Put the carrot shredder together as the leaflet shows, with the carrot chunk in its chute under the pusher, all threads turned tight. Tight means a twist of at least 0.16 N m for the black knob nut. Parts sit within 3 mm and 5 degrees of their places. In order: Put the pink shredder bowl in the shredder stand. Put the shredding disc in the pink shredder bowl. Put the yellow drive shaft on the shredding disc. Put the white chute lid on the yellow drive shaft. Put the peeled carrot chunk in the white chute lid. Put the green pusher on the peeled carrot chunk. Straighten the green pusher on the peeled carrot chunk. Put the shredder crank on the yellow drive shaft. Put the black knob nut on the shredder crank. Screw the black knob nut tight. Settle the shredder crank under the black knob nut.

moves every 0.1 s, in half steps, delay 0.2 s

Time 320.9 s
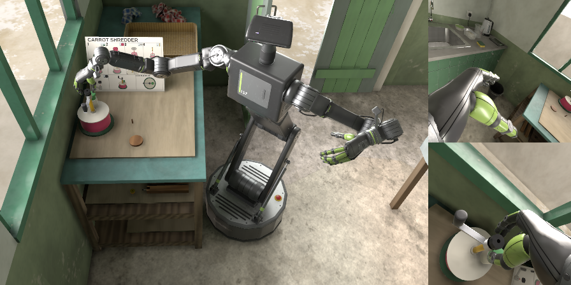C550 R356832609501600502404501472040t515519624i524574626m506574625r490540561l479539556e445811635 L615778486425550543549500587096t515512623i521394624m504394625r487393622l472396602e678811535

R502496499498444501500r500500502l500500502
R502498499498456501500
R500498500500458500500
R500498500500464500500
hold
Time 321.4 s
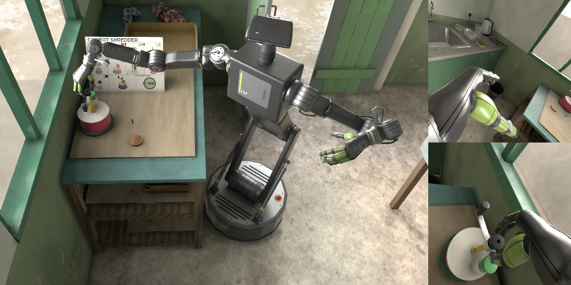C550 R356832609500600501437501422039t515520624i524574626m506574625r490540566l479539560e440797631 L615778485425550543549500587096t515512623i521394624m504394625r487393622l472396602e678811535

hold
R501498502501500502500
hold
R501498502500500500500
hold
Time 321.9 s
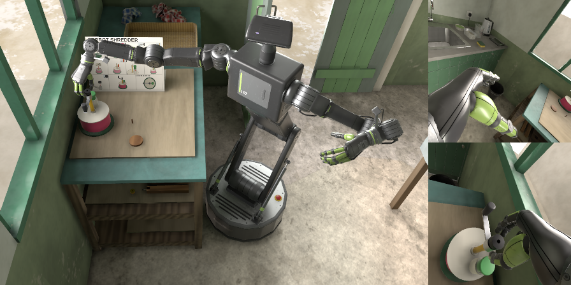C550 R356832609500600501447501415039t515520624i524574626m506574625r490540566l479539560e440793629 L615778485425550543549500587096t515512623i521394624m504394625r487393622l472396602e678811535

hold
Rt500505500i500494500m500496500
R502498499500502500500
R502498499500504500500t500505500i500494500m500496500
R501498502500506500500t500504500i500494500m500496500
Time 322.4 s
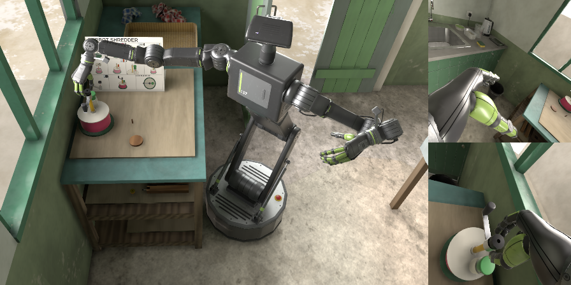C550 R356832609500600501447501415032t515523624i524570626m506571625r490540566l479539560e440793629 L615778485425550543549500587096t515512623i521394624m504394625r487393622l472396602e678811535

R501498502500514500500t500504500m500496500
R501498502500526500500t500500499i500497499m500498500
R501498502500548500500t501508498i499494498m500498499r500500499l500500499
R501498502500566500500t502516496i498491497m500495498r500500497l501500497
R501498502500578500500t503520495i498489497m500493497
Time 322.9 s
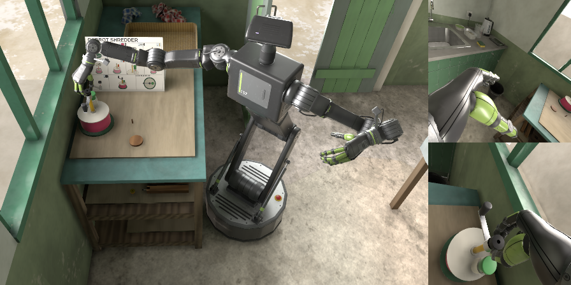C550 R356832609500600501430501429026t515526624i524567626m506567625r490540566l479539559e442803633 L615778485425550543549500587096t515512623i521394624m504394625r487393622l472396602e678811535

R503498500500590500500t503520494i498488497m500492497r500500497l501501497
R503498500500600500500r500500497
R500500500500602500500t502519494i498487496r500500497l500500498
R500500500498602501500r500500497l500500498
R500498500500602500500
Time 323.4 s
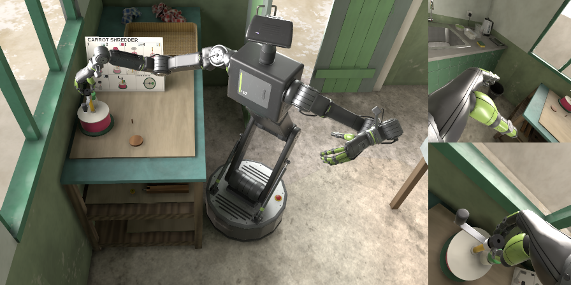C550 R357832609500600501400500505024t515528624i524567626m507566624r490540561l479540555e445813634 L615778485425550543549500587096t515512623i521394624m504394625r487393622l472396602e678811535

R500498500500588500500t502517495i498489497m499493498r500501497l500501498
R500498500501548502500t502514496i498491497m499495498l500501498
R500498503500514500500t503516495i498490497m500494498l500501498
Rt503513497i498491498m500496499r499501499
R502498503500500500500l500501499
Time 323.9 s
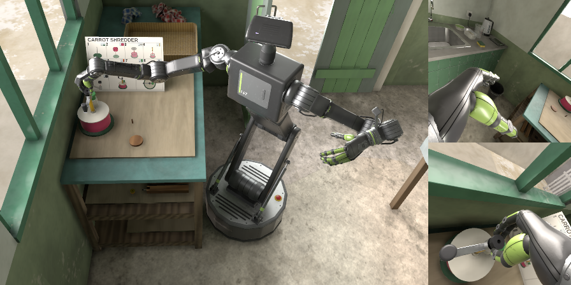C550 R357832609500600501420500560024t514527624i524566625m506566624r491541557l479541552e443810621 L615778485425550543549499587096t515512623i521394624m504394625r487393622l472396602e678811534

R501498502r499501499
Rm500496498r500502499
Rt501508498i499495499m500498499r500501500
R501498502500498500500t500502500i500499500m500499500r500499500
R501498502500490500500t500498500i500502500m500502500
R500498500500478500500t500497500i500504500m500504500r500499500
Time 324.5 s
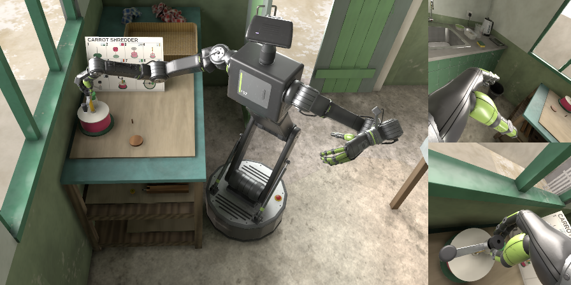C550 R357832609500600501420500560025t515526624i524567626m506566625r490543556l478542551e443810621 L615778485425550543549500587096t515512623i521394624m504394625r487393622l472396602e678811535

R500498500500458500500t500494500i500508500m500507500r500500502l500499501
R500500503500428500500t500494500r500500504l500498503
R500498503500408500500t500497500i500503499r500501505l501498506
R501496502499400498500r500499505l500500504
R501496502499400498500r500499505l500500502
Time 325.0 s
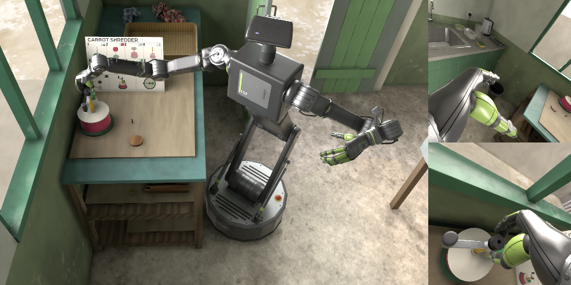C550 R356832609500600501402500522039t515520624i524575626m506573625r490541559l478540553e445813632 L615778485425550543549500587096t515512623i521394624m504394625r487393622l472396602e678811534

R501498502498398501500r500498503l500500502
R500498500498408501500r500500502
R500496500498430501500r500500502
R499496498498450501500l501500501
R500498500498458501500
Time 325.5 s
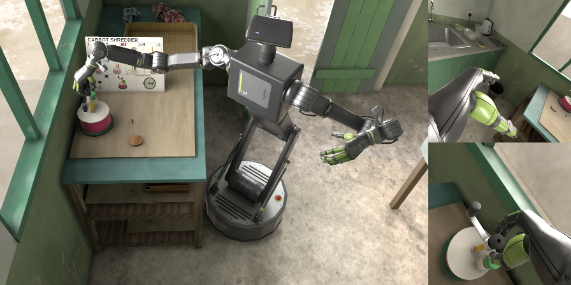C550 R356832609500600501421501439039t515520624i524574625m506574625r490540565l478540558e443805635 L615778485425550543549500587096t515512623i521394624m504394625r487393622l472396602e678811535

R500498500500460500500
R500498500500468500500l500499501
R502496499500484500500
hold
hold
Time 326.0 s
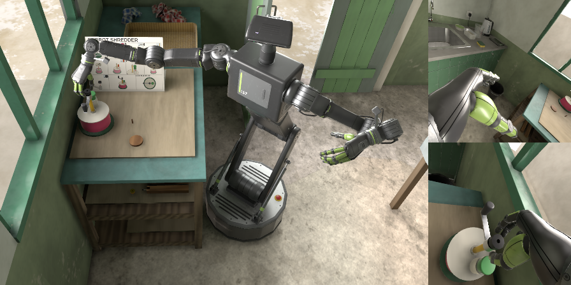C550 R356832609500600500447501415039t515520624i524574625m506574625r490540566l479539559e440792629 L615778485425550543549500587096t515512623i521394624m504394625r487393622l472396602e678811535

R501498502500500500500
hold
hold
Rt500505500i500490500m501491500
R503498500500502500500
R503498500500504500500t500505500i500495500m500496500
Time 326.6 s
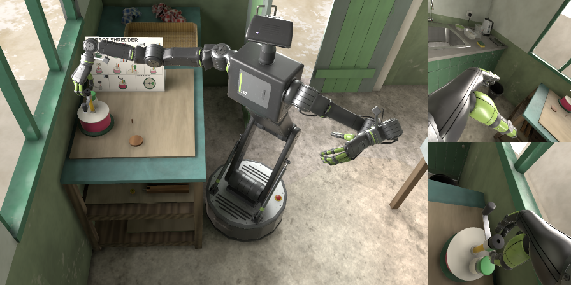C550 R356832609500600501447501415039t515520624i524574625m506573625r490540566l479539559e440792629 L615778485425550543549500587096t515512623i521394624m504394625r487393622l472396602e678811535

R501498502500506500500t500504500i499501500
R501498502500514500500t500504500m500501500
R501498502500526500500t500502500i499497500m500498500
R500500500500546500500t501509497i499492498m500494498r500500498l500501498
R502500499500566500500t502517495i499488497m500490497r500500497l501500497e521572522
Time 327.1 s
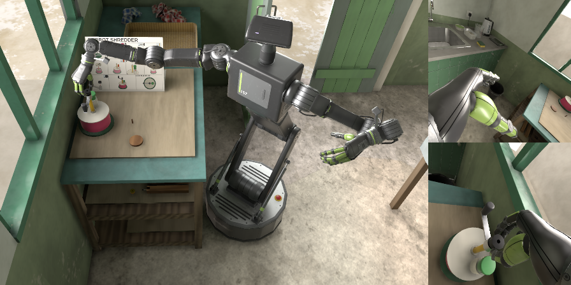C550 R356832609500600501440501420028t515526625i523569626m506568625r490540566l479539559e441799632 L615778485425550543549500587096t515512623i521394624m504394625r487393622l472396602e678811535

R503498500500578500500t503520494i499488497m499491497r500500497l501501497
R503498500500590500500t503520494m499491497r500500497l501501498
R503498500500600500500t504520494r500500497l501500498
R502498499500602500500i498488497r500500497l500500498
R502498499500604500500r500500497l500500498
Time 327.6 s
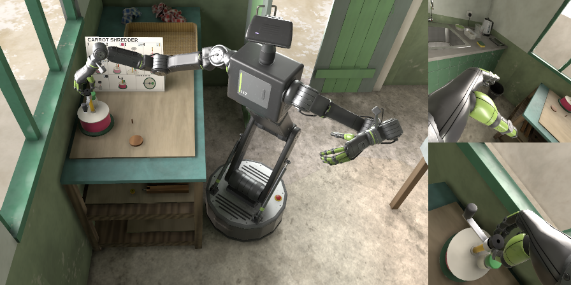C550 R356832609500600501403500476024t514527624i524567625m506565625r490540562l479540556e446813635 L615778485425550543549500587096t515512623i521394624m504394625r487393622l472396602e678811534

R499498498500602500500
R499498498500588500500r500501497l500501498
R500496500500548500500
R500498500t504519495i498490497l500501498
Rm500493497r499501499
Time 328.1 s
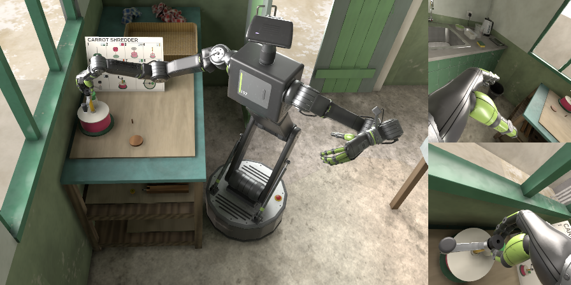C550 R357832609500600501419500558024t513527624i524566626m506565625r490541558l479541553e443811621 L615778485425550543549500587096t515512623i521394624m504394625r487393622l472396602e678811534

Rt504518495i499490497l500501499
Rt502511497i499494498m500496498r500501500
R500498500500498500500t500502500i500499500m500499500r501500500l500500501
R500498500500490500500t500498500i500502500m500502500l500499501
R500498500500478500500t500497500i500504500m500504500r500499500
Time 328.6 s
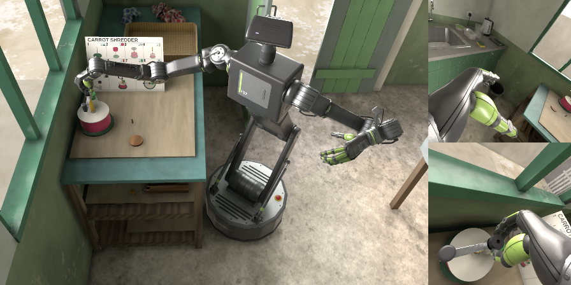C550 R357832609500600501420500560025t514526624i524566625m506565625r490542557l478542551e443810620 L615778485425550543549500587096t515512623i521394624m504394625r487393622l472396602e678811534

R500498500500458500500t500494500i500508500m500508500r500499502l500499501
R500498500500428500500t501494500i500506500r500499504l500500503
R501498502499408498500t501497500l500500503
R502498503499400498500m501501500r499501505l501499503
R500498503498398501500t501500500l500499502
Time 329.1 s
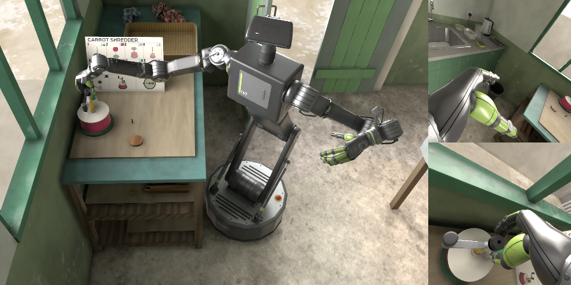C550 R356832608500600501402500522039t514519624i524574626m506573625r491540560l478541554e445814631 L615778485425550543549500587096t515512623i521394624m504394625r487393622l472396602e678811534

R500498503498398501500r500500504
R500496500498408501500r500500502l500500502
R500496500498430501500
R500498500498450501500r500500501l501500502
R500498500500458500500
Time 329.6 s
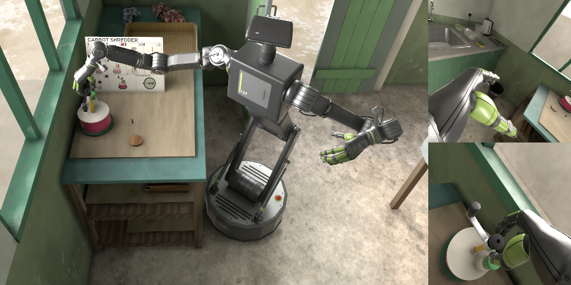C550 R356832609500600501421501438040t515519624i524574626m507574625r490541565l478540557e443806634 L615778485425550543549500587096t515512623i521394624m504394625r487393622l472396602e678811534

R500498500500458500500
R502498499500468500500l500499501
hold
hold
R501498502500500500500
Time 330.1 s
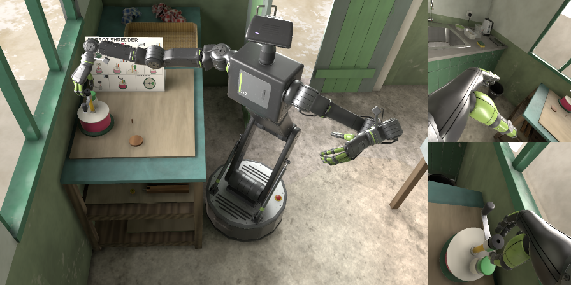C550 R356832609500600501447501415040t515519624i524574626m507574625r490541566l478539559e440792629 L615778485425550543549500587096t515512623i521394624m504394625r487393622l472396602e678811534

hold
hold
Rt500501500i500498500m500499500
Rt500510500i500494500m500495500
R501498502500502500500
R501498502500504500500t500504500i500494500m500495500
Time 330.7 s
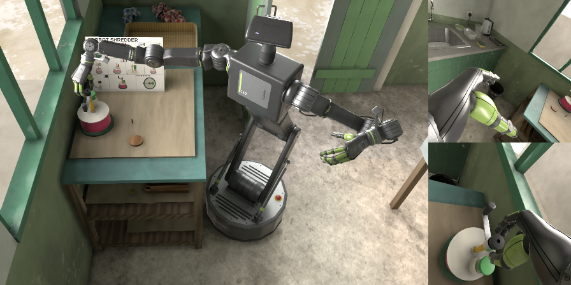C550 R356832609500600501447501415038t515520624i524573626m507573625r490541566l478539560e440792629 L615778485425550543549500587096t515512623i521394624m504394625r487393622l472396602e678811534

R502498499500506500500t500498500i500497500m500495500
R502498499500514500500t500501500m499500500
R501498502500526500500t501510498i499496499m500498499r500500499l501500499
R501498502500548500500t502519495i499493498m500495498r500500497l501500497e518568521
R503498500500566500500t503522493i498490497m500491497
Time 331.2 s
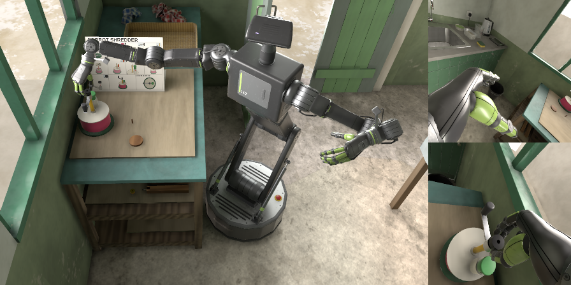C550 R356832609500600501440501420028t515525625i524568626m506568625r490541566l478539560e441799632 L615778485425550543549500587096t515512623i521394624m504394625r487393622l472396602e678811534

R502498499500578500500r500500497l501500497
R502498499500590500500i498488497m499490497r500500497
R500498497500598500500r500500497l501501498
R500498497500602500500m500491497r500500497l500500498
R499498498500604500500t503521494m500492497r500500497l500500498
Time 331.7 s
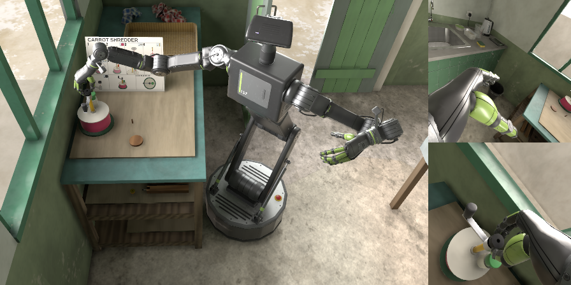C550 R356832609500600501403500476024t514528624i524568626m506566625r490540562l479539555e446813634 L615778485425550543549500587096t515512623i521394624m504394625r487393622l472396602e678811535

R499498498500602500500
R499498498500588500500t504521494i499490497m500493497r500501498l500501498
R500498500501548502500t504519494i499491497
Rt505519495m500494498r499501498l500501499
R498496501502502499500t505518495i499492498l500501499
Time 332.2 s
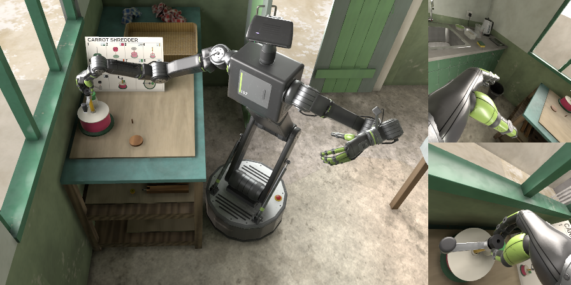C550 R357832609500600500419500558024t513528624i524567625m506566625r490541558l479540552e443811620 L615778485425550543549500587096t515512623i521394624m504394625r487393622l472396602e678811534

Rt505519495i499491498r500501499
Rl500501499
R500498500
Rr499501499
hold
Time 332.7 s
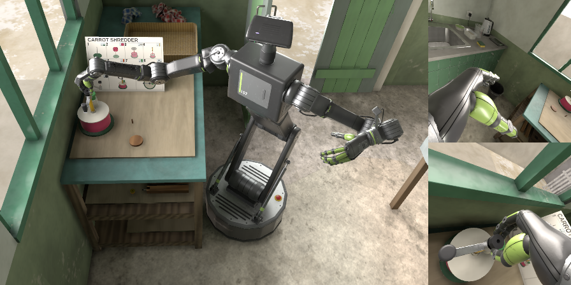C550 R357832609500600501420499560024t514528624i524567626m506566625r490542556l478541551e443811620 L615778485425550543549500587096t515512623i521394624m504394625r487393622l472396602e678811535

hold
R500498500500500500500
hold
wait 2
R498498501499498498500t504515496i498492498m500495498
R497498500499494498500t502506499i499497499m500498499
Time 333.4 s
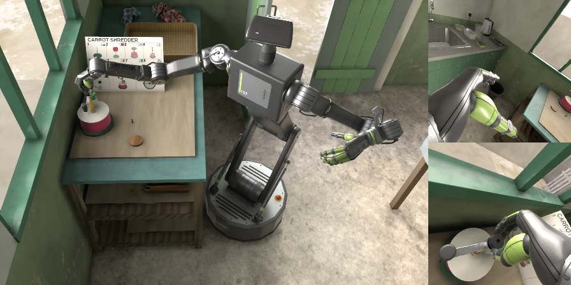C550 R357832609500600501420499560024t514528624i525567626m506566625r489543556l478542550e443811620 L615778485425550543549500587096t515512623i521394624m504394625r487393622l472396602e678811535

R497498500500482500500t500499500i500501500m500501500
R497498500500464500500t500497500i501503500m500503500
R498500501500436500500t500496500i501505500m500505500
R500500503500412500500t501493500i500506500m500508500r500498503l500499501
R502498503500402500500t501495500i499504500m500505500r500498506l501498505
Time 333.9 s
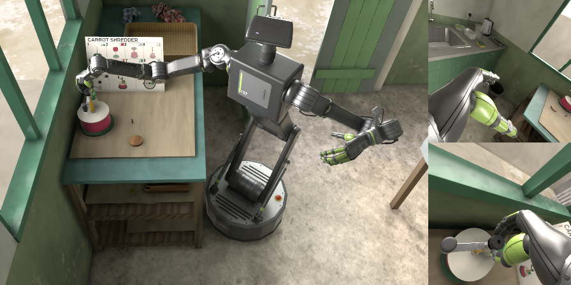C550 R356832608500600501406500535031t514524625i525570626m506569625r489543556l478542550e444813626 L615778485425550543549500587096t515512623i521394624m504394625r487393622l472396602e678811535

R502496503500398500500r500499505l500499504
R501498502499398498500l501499506
R500498500497402500500m501500500r500500502
R500496500498424501500l501499504
R500498500498446501500r500500502l500500502
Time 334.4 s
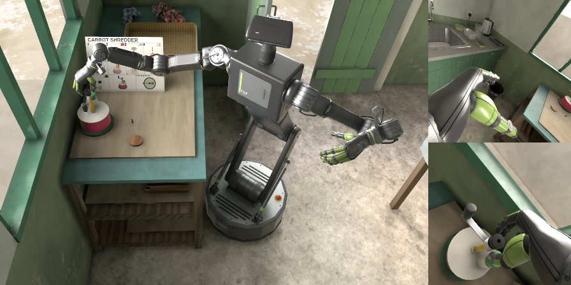C550 R356832609501600501415501447040t515519625i524574626m506574625r490541562l479539557e444809635 L615778485425550543549500587096t515512623i521394624m504394625r487393622l472396602e678811535

R500498500498456501500r500500502
R498498501500458500500t500501500r500500502
R501496502500464500500r500500502
R503496500500480500500
hold
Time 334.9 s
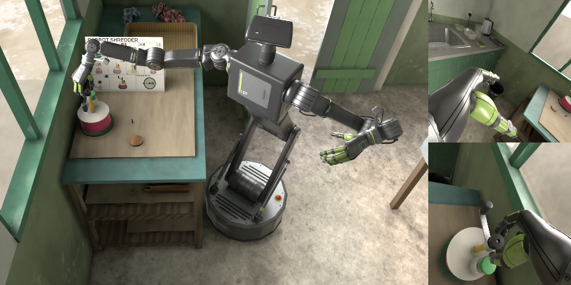C550 R356832609500600500445500416040t515520625i524574626m507574625r490541565l478539559e440793629 L615778485425550543549500587096t515512623i521394624m504394625r487393622l472396602e678811535

hold
hold
Rt500505500i500494500m500491501
R502498499500502500500m500490500
R502498499500504500500t500505500i500494500m500495500
R501498502500506500500t500505500i500494500
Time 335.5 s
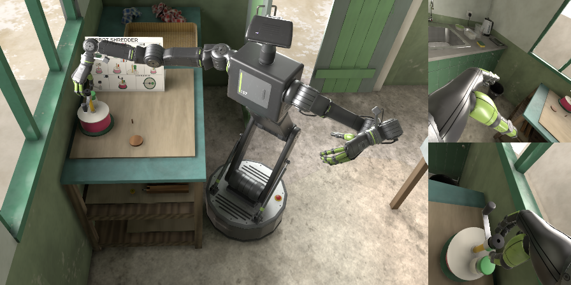C550 R356832609500600501447501415033t515522625i524571626m507569626r490541566l478539560e440792629 L615778485425550543549500587096t515512623i521394624m504394625r487393622l472396602e678811535

R501498502500514500500t500505500
R501498502500526500500t500507498i499496498m499495498
R501498502500548500500t501514496i498492497m499490497r500500497l501500497e518570524
R501498502500566500500t503518494i498491497m499489496
R503498500500578500500t503520494i499489497r500500497
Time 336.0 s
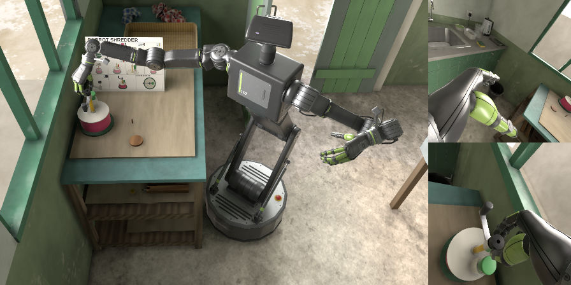C550 R356832609501600501434501425026t514526624i524567626m506567625r490541566l478539559e442803632 L615778485425550543549500587096t515512623i521394624m504394625r487393622l472396602e678811535

R503498500500590500500m500490496r500500497l501501498
R502498499500598500500i498489497l501501498
R502498499500602500500r500500497l500500498
R502498499500602500500l500500498
R500498497500604500500r500501497l500500498
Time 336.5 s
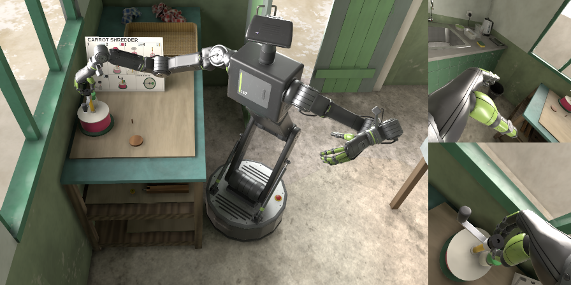C550 R356832609500600501400500495024t515527624i524567625m506565625r490541561l479540555e445814632 L615778485425550543549500587096t515512623i521394624m504394625r487393622l472396602e678811535

R500498497500588500500
R500496500500548500500m500491497r500501498l500501498
R500496500500514500500
hold
Rt503519494i499490497r500501499l500501499
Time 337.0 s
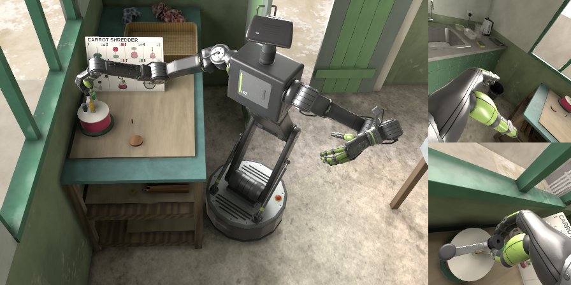C550 R357832609500600501420500560024t514527624i524566625m506565625r490541557l478541552e443811620 L615778485425550543549500587096t515512623i521394624m504394625r487393622l472396602e678811534

R500498500500498500500t502512497i499494499m500495498
R500498500500496500500t500502500i500499500m500499500r500500501l500500501
R500498500500490500500t500498500i500502500m500502500r500499501l500499501
R499498498500478500500t500497500i500504500m500504500
R499498498500458500500t500494500i500507500m500508500r500499501l500499501
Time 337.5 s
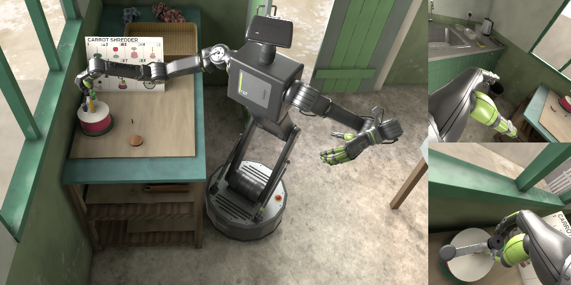C550 R357832609500600501419499559026t514525624i524567626m506566625r490542557l478541552e443811621 L615778485425550543549500587096t515512623i521394624m504394625r487393622l472396602e678811535

R501500502499430498500m500508500r500500502l501499504
R501500504499408498500t501497500m500504500r500499506
R501498504500400500500l501500502
R501496502498398501500r500500504l500500502
R501496502498398501500r500500502
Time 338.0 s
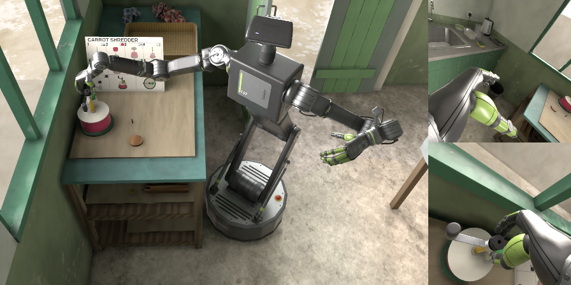C550 R356832609501600501400501504040t515520624i524574626m506574625r490540562l478540556e445814633 L615778485425550543549500587096t515512623i521394624m504394625r487393622l472396602e678811535

R500496500498408501500r500500502l500500502
R500498500498432501500r500500502l500500502
R500498500499450498500
R500498500500458500500
R500498500500460500500
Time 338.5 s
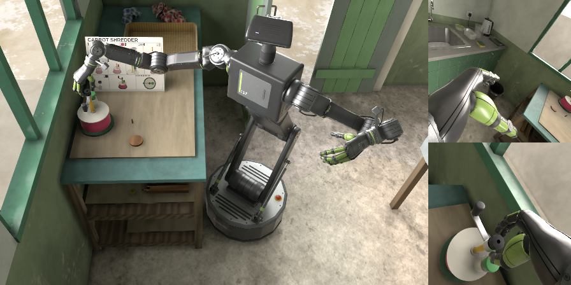C550 R356832609500600501427501432040t515520624i524574626m506574625r490540566l478540558e442803633 L615778485425550543549500587096t515512623i521394624m504394625r487393622l472396602e678811535

R501498502500468500500l501499501
hold
R503498500501496502500
hold
hold
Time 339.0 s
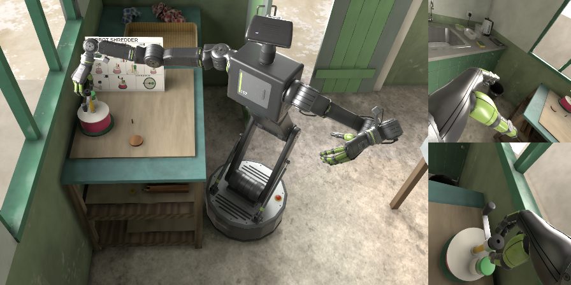C550 R356832609500600501447501415040t515520624i524574626m506574625r490540566l479539560e440792629 L615778485425550543549500587096t515512623i521394624m504394625r487393622l472396602e678811535

hold
R500498500500502500500t500505500i500494500m500495500
hold
R502498499500504500500t500505500i500494500m500495500
R502498499500506500500t500504500i500494500m500495500
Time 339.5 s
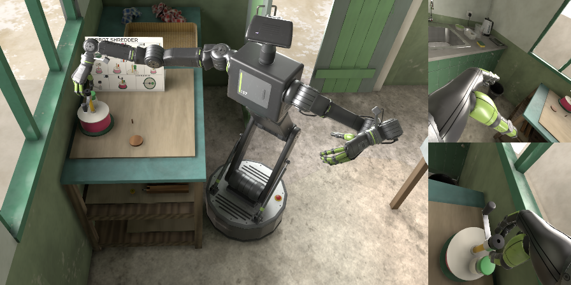C550 R356832609500600501447501415032t515523624i524570626m506570625r490540566l479539560e440793629 L615778485425550543549500587096t515512623i521394624m504394625r487393622l472396602e678811535

R501498502500514500500t500504500m500495500
R501498502500526500500t500503499i499497499m500499499
R501498502500546500500t501511497i498494498m500496498r500500498l500501498
R501498502500566500500t503519495i498491497m500492497r500500497l501500497
R503498500500578500500t503521494i498489497m500491497l501500497
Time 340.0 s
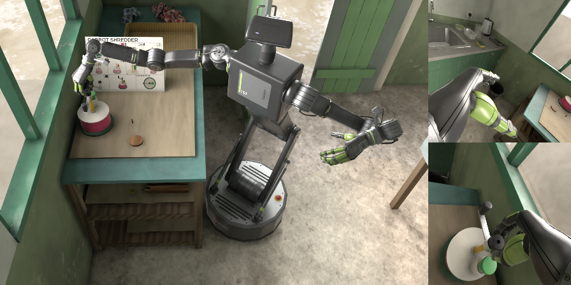C550 R356832609500600501430501429026t514526624i524567626m506567625r490540566l479539559e442803633 L615778485425550543549500587096t515512623i521394624m504394625r487393622l472396602e678811535

R503498500499590498500t503521494i498488497m500491497r500500497l501500497e517546502
R502498499497598500500r500500497
R502498499500602500500r500500497l500500498
R502498499500602500500r500500497l500500498
R502498499500604500500
